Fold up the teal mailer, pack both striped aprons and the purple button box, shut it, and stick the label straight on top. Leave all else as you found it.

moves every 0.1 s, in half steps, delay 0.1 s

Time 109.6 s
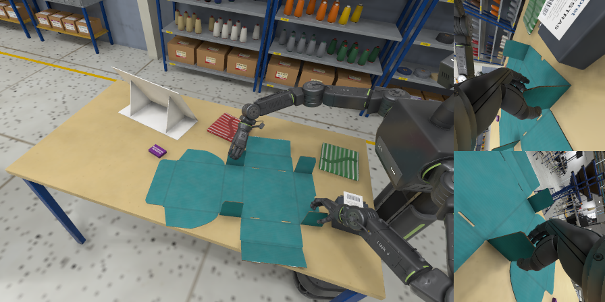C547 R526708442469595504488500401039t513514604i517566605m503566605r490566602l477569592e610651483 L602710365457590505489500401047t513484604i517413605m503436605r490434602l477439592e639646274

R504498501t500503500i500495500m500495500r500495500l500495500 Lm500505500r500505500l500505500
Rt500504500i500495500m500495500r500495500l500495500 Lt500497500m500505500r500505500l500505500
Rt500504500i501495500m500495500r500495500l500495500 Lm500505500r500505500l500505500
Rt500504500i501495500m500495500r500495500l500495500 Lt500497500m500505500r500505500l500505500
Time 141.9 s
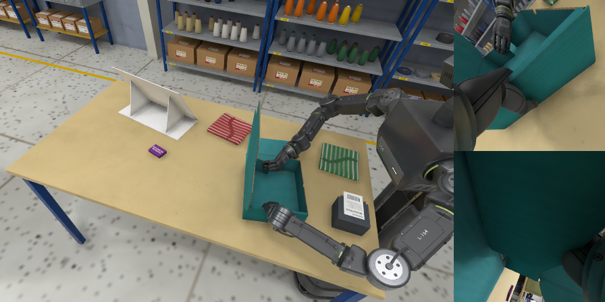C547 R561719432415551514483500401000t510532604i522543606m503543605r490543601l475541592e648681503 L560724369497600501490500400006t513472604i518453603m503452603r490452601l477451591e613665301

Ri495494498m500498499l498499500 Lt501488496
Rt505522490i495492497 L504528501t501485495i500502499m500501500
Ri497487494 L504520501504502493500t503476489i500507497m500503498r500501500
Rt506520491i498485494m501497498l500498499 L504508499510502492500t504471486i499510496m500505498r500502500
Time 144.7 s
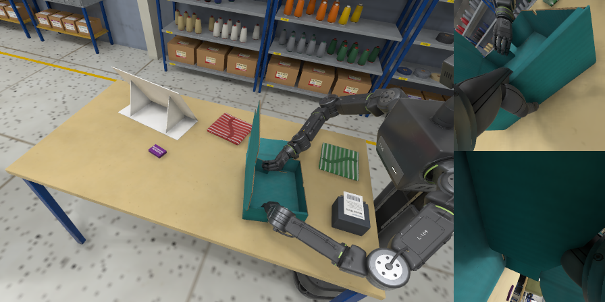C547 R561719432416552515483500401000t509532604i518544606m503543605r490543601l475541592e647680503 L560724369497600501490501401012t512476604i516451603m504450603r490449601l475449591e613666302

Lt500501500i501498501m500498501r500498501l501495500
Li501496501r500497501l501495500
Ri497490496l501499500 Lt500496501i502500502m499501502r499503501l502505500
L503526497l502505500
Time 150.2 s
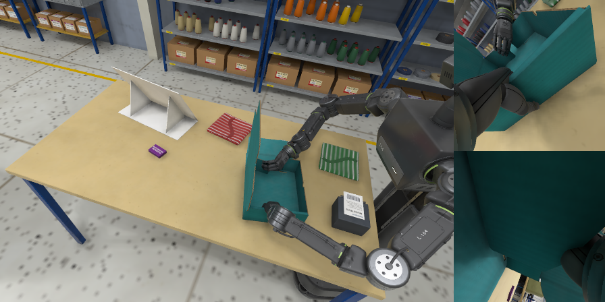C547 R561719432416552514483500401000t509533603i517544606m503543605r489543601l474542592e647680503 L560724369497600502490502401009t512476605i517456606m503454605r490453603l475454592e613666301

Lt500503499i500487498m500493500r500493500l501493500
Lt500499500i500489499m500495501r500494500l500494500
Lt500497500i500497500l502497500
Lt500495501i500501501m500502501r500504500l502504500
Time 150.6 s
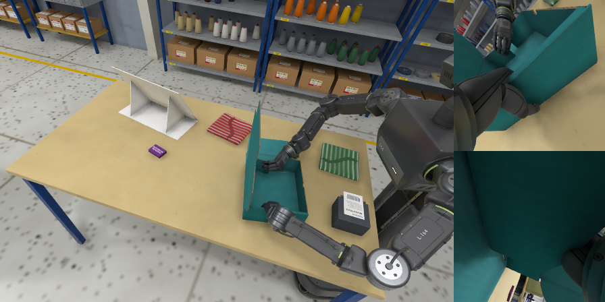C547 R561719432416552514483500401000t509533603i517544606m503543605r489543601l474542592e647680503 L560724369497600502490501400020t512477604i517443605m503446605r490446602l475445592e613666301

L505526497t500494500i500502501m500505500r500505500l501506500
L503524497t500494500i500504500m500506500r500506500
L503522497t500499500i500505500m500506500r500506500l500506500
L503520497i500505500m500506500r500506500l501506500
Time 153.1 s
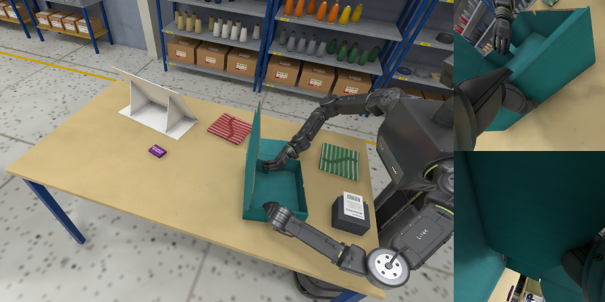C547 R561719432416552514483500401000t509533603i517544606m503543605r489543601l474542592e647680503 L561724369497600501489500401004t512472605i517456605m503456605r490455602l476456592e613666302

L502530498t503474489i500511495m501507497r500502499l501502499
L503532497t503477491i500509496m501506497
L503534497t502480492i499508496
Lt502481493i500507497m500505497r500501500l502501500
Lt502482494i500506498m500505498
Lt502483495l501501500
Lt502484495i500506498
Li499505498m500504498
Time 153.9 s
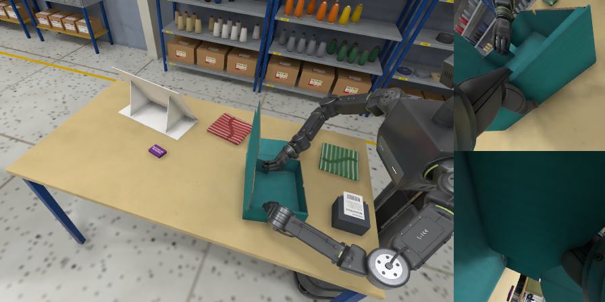C547 R561719432416552514483500401000t509533603i517544606m503543605r489543601l474542592e647680503 L560724369497600501490501401005t512474605i518456605m504456605r489455602l476456592e613666302

hold
L503532497t501488497i500504499m500503499
L505526497t500496499i500501499m500501499
L507520495497498493500t500501500i501500500m500499500r500499500l500499500
L508514493497496493500t500501500i500499500r500498500l500498500e501496496
L510506494t500502500i500498500m500498500r500497500l500498500
L510500494499496494500i500498500l500498500
L510496494m500499500
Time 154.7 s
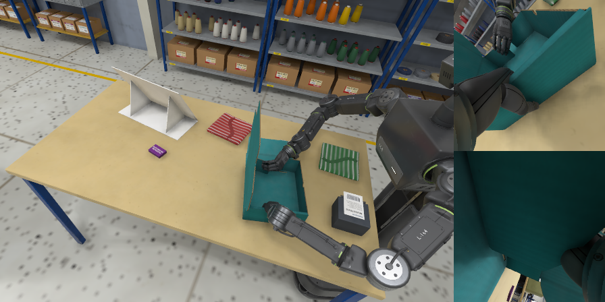C547 R561719432416552514483500401000t509533603i517544606m503543605r489543601l474542592e647680503 L561723369499600500491500400010t512476605i518453605m504453606r489452602l475453592e613665301

L508496493t500499500l501499500
L505496495500498498500l502500500
hold
Lm501501499l502500499
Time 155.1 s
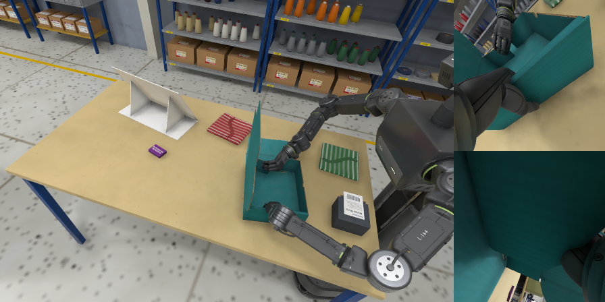C547 R561719431416552514483500401000t509533603i517544606m503543605r489543601l474542592e648680504 L562723369500600500492500400011t512475605i518452605m504452606r489451602l475452592e613664300

Li500501499
hold
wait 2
L500496498t500503500i500494500m500493500r500494500l500494500
L500494498t501502500i499492500m500492499l500493500
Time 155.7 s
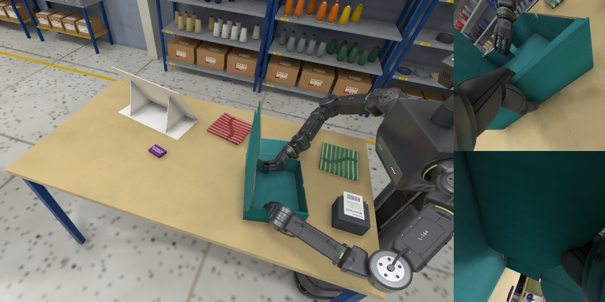C547 R561719431416552514483500401000t509533603i517544606m503543605r489543601l474542592e648680503 L562723368500600500492500400011t512475605i518452605m505452605r489451602l477451592e613664300

L500490498i499492500m499493499r500496500l500493500
L500490498i499495500r500498500
Lt500499499i500499500m499501500
Li500502501r501500499
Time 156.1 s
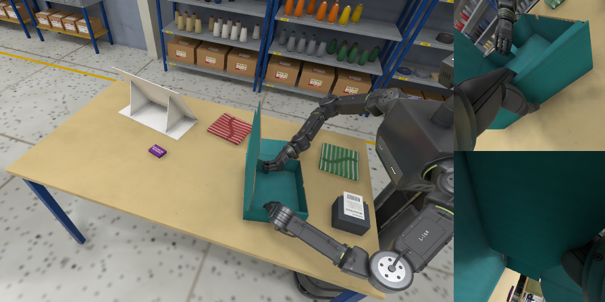C547 R561719431416552514483500401000t509533603i517544606m503543605r489543601l474542592e648680503 L562721368500600500493500400021t513477605i517443605m504443605r489444603l476444592e613663299

Lr501501499
Li500502500m500502500
Rt505520491i499485493m501497498 Lm500503500r500502499
hold
Ri499486494 Li500502500r500501500
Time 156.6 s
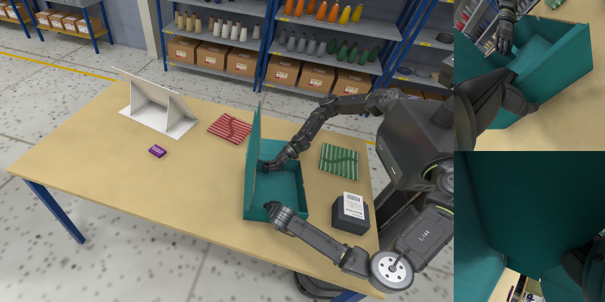C547 R561719431416552514483500401000t509533603i519543606m503543605r489543601l474542592e648680503 L562721368500600500493500400019t513476604i517445605m504445606r490444602l476443592e613663299

Ri497488495m500497499l501498500
Ri499486494
Ri501482492l501498499 Li501501499
L502498498504500501500m499502499
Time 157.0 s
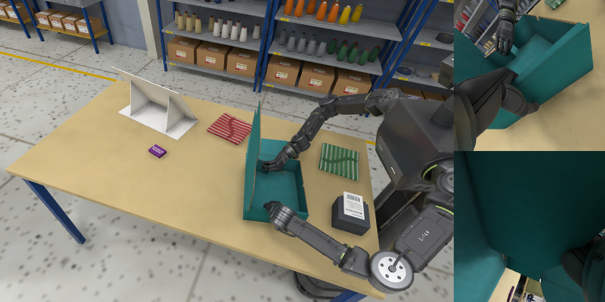C547 R561719431416552514483500401000t508533603i514544606m503544605r489543601l474542593e647680504 L562721368500600500493500400018t513476604i518446606m504445606r490445602l476443592e614663299

L503500497512500501500
Ri499486494l500499500 L505500497518500500500
L505504497519500498500
Ri498488495 L505506497517500498500i499500500
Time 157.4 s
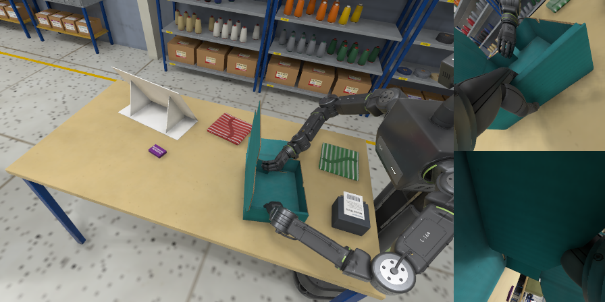C547 R561719431415552514483500401000t509533603i519543606m503543605r489543601l475542592e648680503 L562721368500600508493508401017t513476604i518446605m502446605r490445602l476443592e615665298

L503510497
L503512497m501501500
L502512498
L502514498
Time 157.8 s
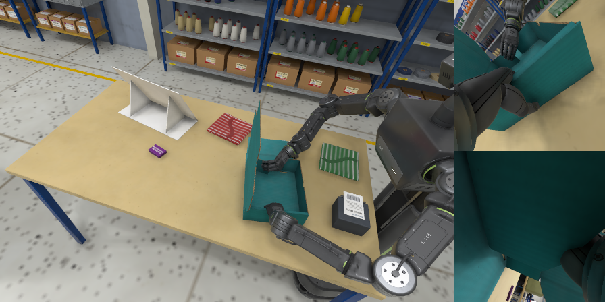C547 R561719432416552514483500401000t509533603i518544606m503543605r489543601l475542593e648680503 L563722368500599512492512401018t513476604i517446605m503446605r490445602l476443592e616666298

hold
hold
Ll501500500
Lt500498501i500502501r500503500l501503500
Lt500496501i500503501r500504500l501505500
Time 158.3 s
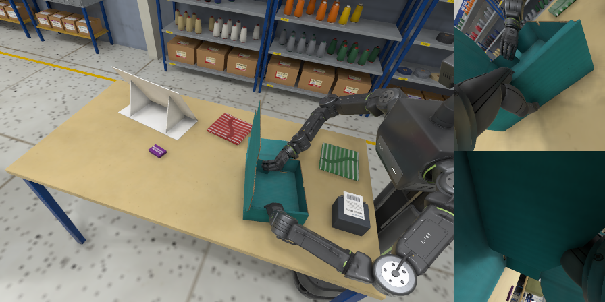C547 R561719432416552514483500401000t509533603i518544606m503543605r489543601l475542593e648680503 L563722368500599512492512401018t513476604i517446605m503446605r490445602l476443592e616667298

Lt500496500i500505500m500501500r500505500
Lt500496500i500507500r500499500l500505500
L501510496t500498499i500504499r499500500l501500500
Lt501485495i500507497m500503499r500502499l501501500
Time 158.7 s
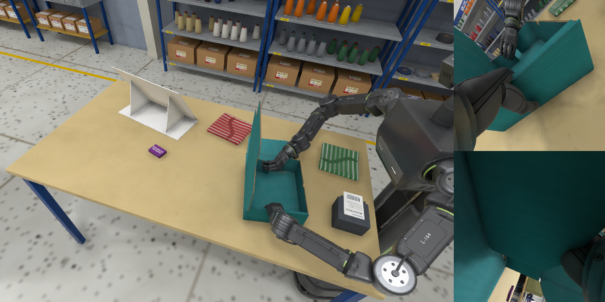C547 R561719432416552514483500401000t509533603i518544606m503543605r489543601l475542593e648680503 L563722368500599512492512401012t513474605i517451606m503447605r490447602l476449592e616667298

Lt503474489i500511495m500506498l501501500
Lt504467483i499515493m500508496r501504499
Lm500506497
Lt504469484i499512495l500501500
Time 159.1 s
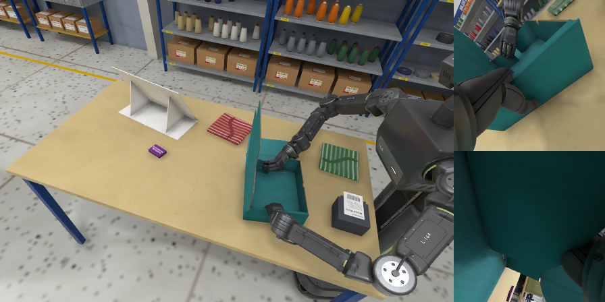C547 R561719432416552514483500401000t509533603i518544606m503543605r489543601l475542593e648680503 L563722368499599510492510401004t513470604i517454604m503452603r490451601l477450592e616666298

L502510498m500503499r500502500
Ll501501500
Ll501502499
Lr500502499
hold
L502512498l501500500
hold
hold
L502514498
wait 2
L502508498t503473487i500510496
L502504498t502480492i500506498m501500500r500501500
L502498498t501484494i500503498m500499500
L502496498t500487496i499502499m500499501r499500500l501500500
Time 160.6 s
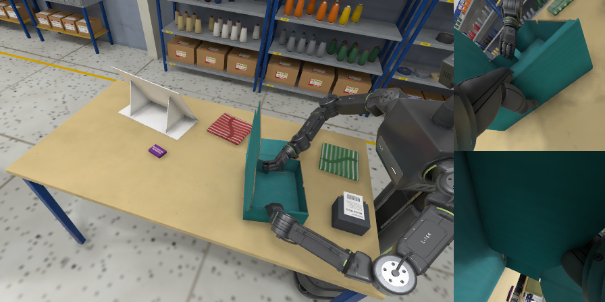C547 R561719431416552514483500401000t509533603i518544606m503543605r489543601l475542593e648680503 L563722368499599510492510401005t513470604i518454605m504452603r490452601l477450591e616666298

L502496498t500490497i500501500m500499501
Lt500491497i500501500m500498501r500501500
Lt501492498i500501500l501500500
L500504498t501493498i500500499
L500508500t501494498
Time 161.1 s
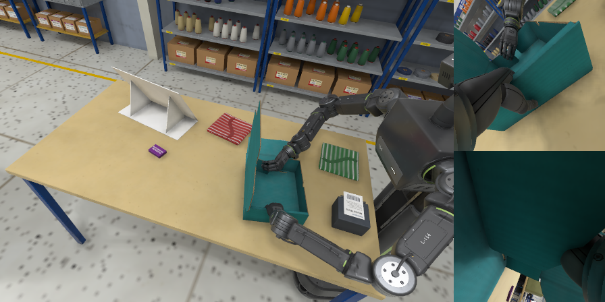C547 R561719431416552514483500401000t509533603i518544606m503543605r489543601l475542593e648680503 L563722368500599511492511401008t512472605i518452605m503449605r489451602l477450592e616666298

L502514500l500499500
L502520498t500494498m500499500
L502526498
Rt505519492i498487494l499498499 L502530498t500494499i500500501
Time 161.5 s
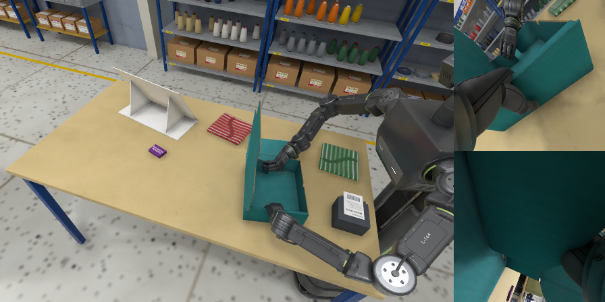C547 R561719432415552514483500401000t509533603i518544606m503543605r489543601l475542593e648680503 L563722368499599511492511401010t512473605i518452604m503449605r490451602l477449592e616667298

L502534498i500501500r500501500
L503534497
Lt501493498
hold
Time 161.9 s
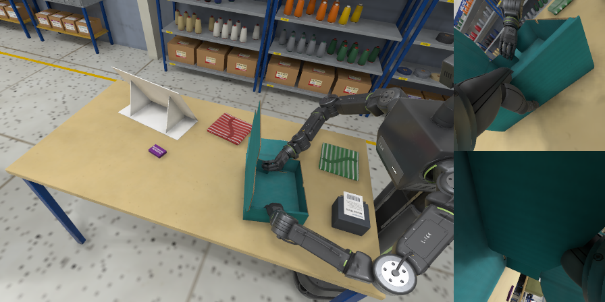C547 R561719432416552514483500401000t509533603i518544606m503543605r489543601l475542592e647680503 L563723369498599511492511401010t513473605i518452605m503448605r489451602l476449592e616667298

hold
Lt501490498i500502500m500501500
Lt502481493i499507498m500503499r500502499l501500500
Lt503470487i499513495m500506498r500504499l501501500
Lt504467483i499514493m500506497
hold
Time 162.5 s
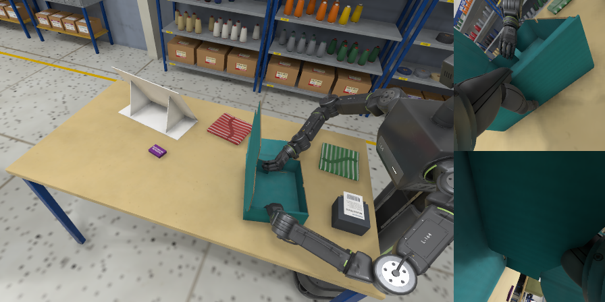C547 R561719432415552514483500401000t509533603i518544606m503543605r489543601l475542592e647680503 L563723368498599511492510401006t513472604i517454604m503452603r489452602l476450592e616667298

L501530496r501504498l501501500
L501528496
hold
L503526497l502501500
L503524497
hold
L503522497
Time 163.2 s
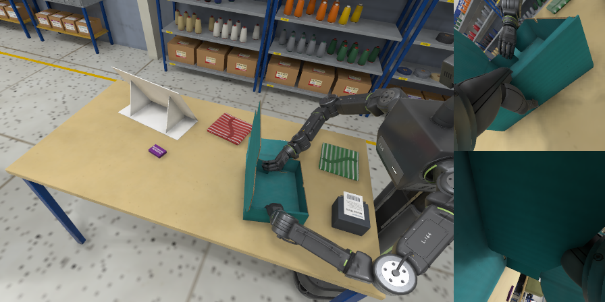C547 R561719432416552514483500401000t509533603i518544606m503543605r489543601l475542592e647680503 L563723368498599510492510401004t513471604i516455604m503453603r490453601l476451592e616667298

Ll501501500
L503520497
hold
L503518497l502502499
L503522497
L503524497
L503528497
L503530497
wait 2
L503530497
hold
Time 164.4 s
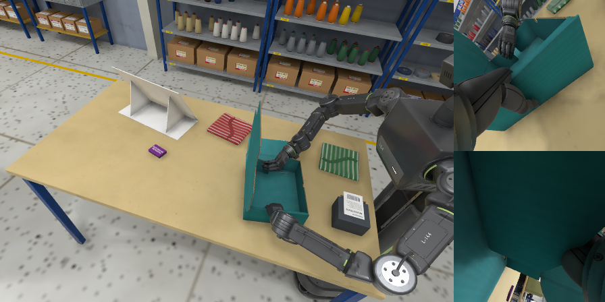C547 R561719432415552514483500401000t509533603i518544606m503543605r489543601l474542592e647680503 L563723368498599510492510401004t513471604i516455604m503453603r490453601l476452591e616667298

hold
Rt502510497i499493497m500498499l499499500
R496508501t501500500i500499500m500499500r500499500l501500500
R498502500t500499500i500501500m500501500r500501500l500501500
R502492500t500499500i500502500m500502500r500502500l499502500
R513456497t500499500i500503500m500503500r500503500l500503500
R526424493498502500500t501498499i500503499m500503500r500504500l500504500 L503530497
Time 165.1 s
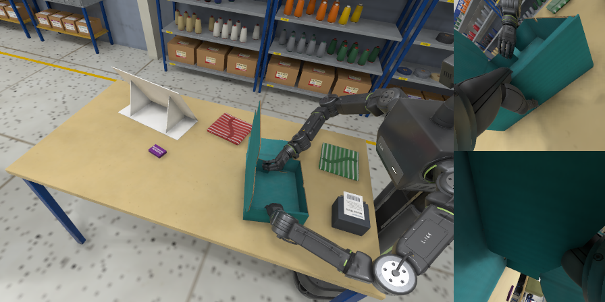C547 R562717432416552514483500401003t508529604i518544606m503545605r489545601l474544592e648680504 L562723368498599510492510401004t513471604i516455604m503453603r490453601l476452591e616667298

R530412486493502496500t502492500i500513500m500510500r500510500l500514500 Lt504469484l501501500
R523422480484500488500t503486500i500517498m500513499r500514501l501516500 Lr500503499
R510448474475500482500t503483501i500519499m501516500r500517501l501515500
R499470467466500476500t502482501i500518500m501516501r500517501l500516500
